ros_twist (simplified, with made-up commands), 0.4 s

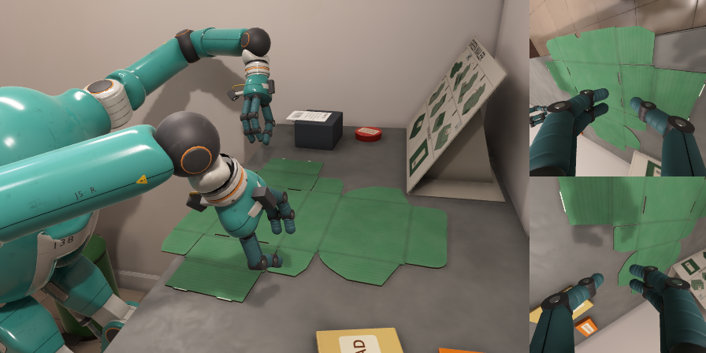R 655 -119 954, 25 48 -84, -5 87 49, 36, tips 0 -29 145, 12 24 146, -12 24 146. L 485 278 953, 17 -51 -84, 19 86 -48, 29, tips 0 26 144, 12 -20 145, -12 -20 145. Base. Camera 830 -610 1321, -32 84 -44, 94 33 -7

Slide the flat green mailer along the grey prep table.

right_twist: {linear: {x: 0.000, y: 0.001, z: 0.001}, angular: {x: 0.00, y: 0.00, z: 0.00}}
right_gripper: {position: 0.035}
right_thumb: {thumb_x: 0.000, thumb_y: 0.000, thumb_z: 0.000}
right_index: {index_x: 0.000, index_y: 0.000, index_z: 0.000}
right_middle: {middle_x: 0.000, middle_y: 0.000, middle_z: 0.000}
left_twist: {linear: {x: 0.000, y: 0.000, z: 0.000}, angular: {x: 0.00, y: 0.00, z: 0.00}}
left_gripper: {position: 0.035}
left_thumb: {thumb_x: 0.000, thumb_y: 0.000, thumb_z: 0.000}
left_index: {index_x: 0.000, index_y: -0.002, index_z: 0.003}
left_middle: {middle_x: 0.000, middle_y: -0.002, middle_z: 0.003}
cmd_vel: {linear: {x: -0.088, y: 0.011}, angular: {z: 0.138}}
